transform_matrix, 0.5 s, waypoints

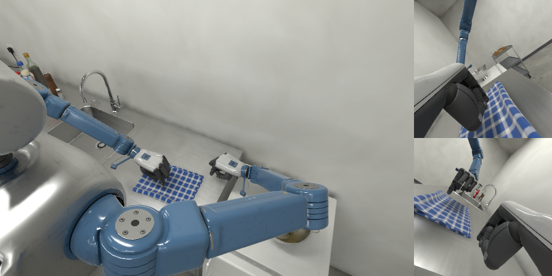R 675 -166 116, 5 54 -84, 7 84 54, 0, tips 30 62 114, 25 66 176, 9 62 106, -14 57 94, -31 55 85. L 490 25 134, 0 -50 -87, -1 87 -50, 0, tips 30 -63 114, 25 -68 177, 9 -62 105, -15 -58 94, -31 -55 85. Camera -10 -437 1149, 63 29 -72, 45 -89 3
right matrix: -0.996 0.073 0.049 0.675 0.088 0.840 0.535 -0.166 -0.002 0.537 -0.843 0.116; gripper: 0.000; thumb: 0.030 0.062 0.114; index: 0.025 0.066 0.176; middle: 0.009 0.062 0.106; ring: -0.014 0.057 0.094; little: -0.031 0.055 0.085
left matrix: -1.000 -0.005 0.000 0.490 -0.004 0.866 -0.500 0.025 0.002 -0.500 -0.866 0.134; gripper: 0.000; thumb: 0.030 -0.063 0.114; index: 0.025 -0.068 0.177; middle: 0.009 -0.062 0.105; ring: -0.015 -0.058 0.094; little: -0.031 -0.055 0.085

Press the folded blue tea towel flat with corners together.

right matrix: -0.996 0.073 0.049 0.675 0.088 0.840 0.535 -0.166 -0.002 0.537 -0.844 0.116; thumb: 0.030 0.063 0.114; index: 0.025 0.068 0.177; middle: 0.009 0.061 0.106
left matrix: -1.000 -0.004 -0.009 0.449 0.001 0.865 -0.502 0.046 0.010 -0.502 -0.865 0.132; thumb: 0.031 -0.063 0.114; index: 0.025 -0.067 0.177; little: -0.031 -0.055 0.084
